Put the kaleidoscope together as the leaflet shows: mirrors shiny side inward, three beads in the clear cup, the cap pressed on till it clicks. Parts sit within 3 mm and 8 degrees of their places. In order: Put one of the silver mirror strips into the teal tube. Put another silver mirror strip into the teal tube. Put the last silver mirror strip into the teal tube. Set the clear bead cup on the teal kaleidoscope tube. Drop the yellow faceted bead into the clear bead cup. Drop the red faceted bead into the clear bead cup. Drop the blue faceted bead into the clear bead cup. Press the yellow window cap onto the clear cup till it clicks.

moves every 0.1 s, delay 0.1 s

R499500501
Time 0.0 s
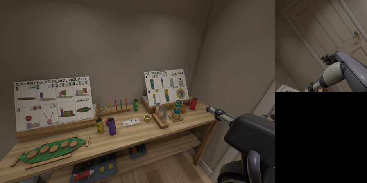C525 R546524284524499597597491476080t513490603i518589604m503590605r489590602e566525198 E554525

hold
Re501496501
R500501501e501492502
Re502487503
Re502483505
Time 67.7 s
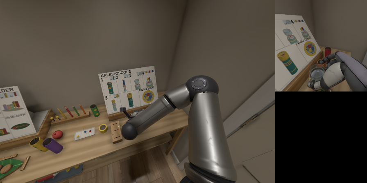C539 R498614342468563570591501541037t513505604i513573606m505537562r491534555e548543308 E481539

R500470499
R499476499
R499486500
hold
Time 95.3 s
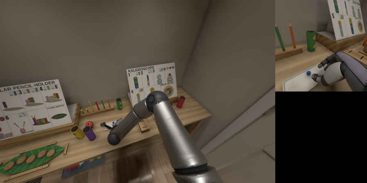C539 R458649346446572544564500577011t513523604i512557605m505536562r491534555e518564315 E481539

R486516512
R490515507
R495510503
hold
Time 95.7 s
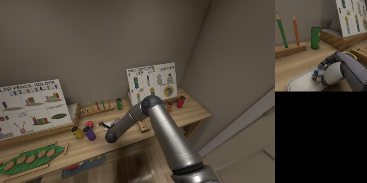C539 R454654349447572544564500577011t513523604i512557605m505536562r491534555e513570314 E481539

R499501500
Rt500504500i501496500
Ri501495500
Rt499504500i500495500
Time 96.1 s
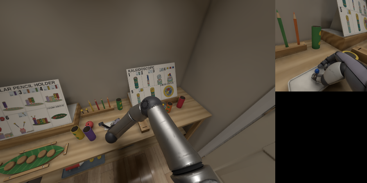C539 R454655350447572544564500577009t513524604i513555605m505536562r491534555e513571314 E481539

Rt499504500i500495500
Rt499504500i500495500
Rt499504500i501494500
Rt499503499i500496499
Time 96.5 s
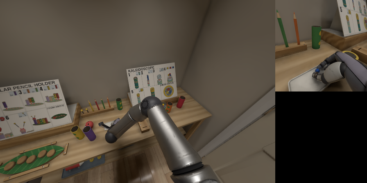C539 R454655350447572544564500577003t513527605i513550606m505536562r491534555e513571314 E481539

Rt500507497i501493497m500500498r500500499
Rt500511496i502489495m500500497r500500497
Rt500510497i502491497
Rt500506498i501495498m500500497
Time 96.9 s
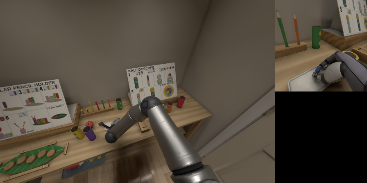C539 R454655350447572544564500577002t514528604i513548605m505537560r491534553e513571314 E481539

Rt499505499i500497499r500500498
Ri500496499m500500497r500500498
Rr500501498
hold
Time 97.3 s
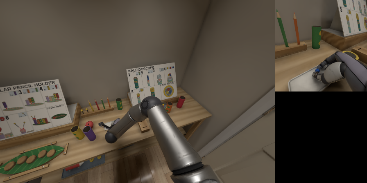C539 R454655350447572544564500577003t514528604i513549605m505537557r491534551e513571314 E481539

hold
R501490500500501500500t500506498i501494498m500500499r500500499
R503480500t500508497i501492497m500501498
R512470501500503500500t500505498i501495498
R523466501500504500500t500505499m500500499
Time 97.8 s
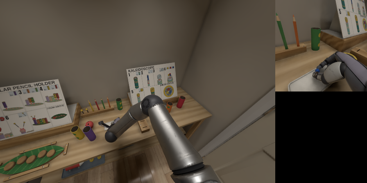C539 R455651350447572544564500577003t513528604i513549605m505537555r491535549e514569314 E481539

R537465502500507500500i501496499m500500501
R547465503500509500500
R554466503500511500500t501506498i501495498m500500501
R557466504500512500500t501507498i501493498
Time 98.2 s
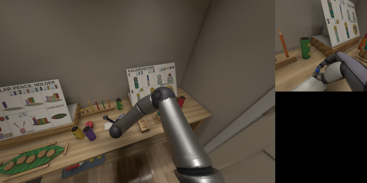C539 R467640351451572548570500571003t513528604i514550605m506537556r491535549e523559315 E481539

R557466504500512500500t501508497i501492497m500500498r500501499
R557466504500512499500t501509497i501491497e550476489
R557466504500512499500t500510497i501490496m500500498r500501498
R557467504500512499500t501510497i502489496
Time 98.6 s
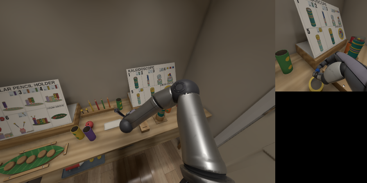C539 R486629352458572555579500561002t514528604i513549605m506538554r491536548e538550312 E481539

R557467504500512500500m500500499
R556467503500512500500
R557467503500511500500
R557468504500511500500
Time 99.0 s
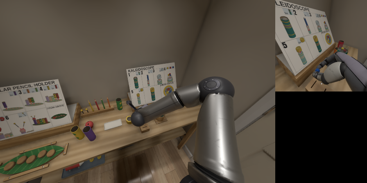C539 R506618354465572560587500550002t514528604i514549605m506538553r491536547e556543305 E481539

R559473504500512499500
R560478505501512499500
R561486504500512499500e548515469
R559492505500511500500
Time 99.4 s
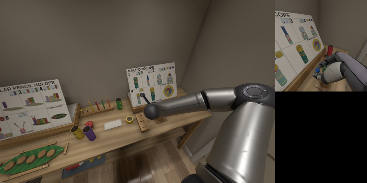C539 R526609356474572564592500538002t514528604i514549605m506538553r491536547e573542294 E481539

R552498504500510500500
R543503503500508500500
R528508502500506499500
R516511501t501507498i500493498
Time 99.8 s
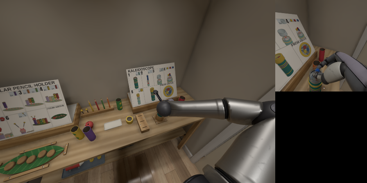C539 R543609357480572566596501528002t514528604i514549605m506538553r491536547e586549285 E481539

R506510500t501504499i499496499r500500501
Ri500496499m500500502
Rr500499502
Rm500500502
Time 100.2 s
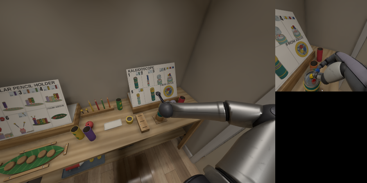C539 R546612357482573566596500526003t514528604i513550605m506537554r491536548e588551284 E481539

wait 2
Rt500502499i500498499
Rt500501500i499500500
Rt500499500i500502500
Rt500497500i500503500
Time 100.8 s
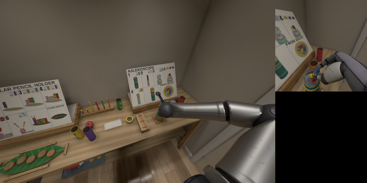C539 R546612357482573566596500526004t514527604i513550605m506537555r491535549e588551284 E481539

Rt500496500i500504500
Rt500496500i500504500
Rm500499503r500499503
Rt499499500r500499504
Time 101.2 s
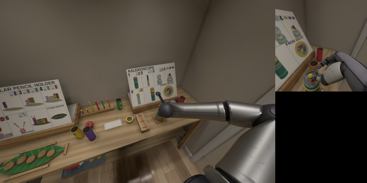C539 R546612357482573566596500526009t514524604i513554605m506537555r491535549e588551284 E481539

R497494499t499493500i499508500m500500502r500499505
R494486499501501500500t499484500i499516500m500500502
R483479497501504500500t500477500i500523500r500500502
R466478494500508500500t500481500i500518500m500500504
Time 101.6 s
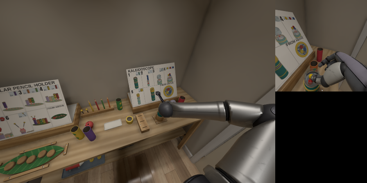C539 R546610357482573566597500526020t513517604i512563606m506537558r491534554e587551284 E481539

R449486490500511500500r500500501
R438498489499513500500
R435513488499514500500
R438527488499515500500
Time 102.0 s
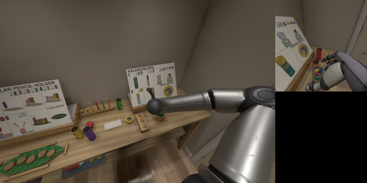C539 R533605355490572568599500515048t513498604i512581606m506537562r491534555e573541293 E481539

R441536488500514500500
R443540489500514501500
R444541489500514501500
R445541489500514501500
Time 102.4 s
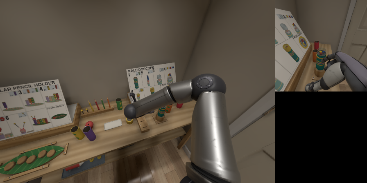C539 R514615352502573569600500498048t513498604i512581606m506537562r491534556e546542307 E481539

R445540488500513500500
R446539488499513500500e434538506
R450536489499512500500e438533498
R456532491500511501500
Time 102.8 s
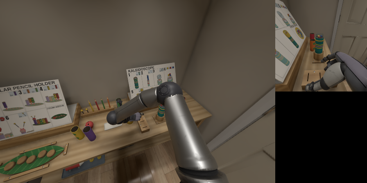C539 R496629348513573567598500482048t513498604i512581606m506537562r491534556e523554313 E481539

R465526493500509501500
R474519494500506501500
R483512496500504501500
hold
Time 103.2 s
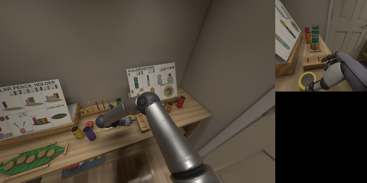C539 R483639346520573565595500470048t513498604i512581606m506537562r491534556e508564312 E481539

hold
hold
hold
hold
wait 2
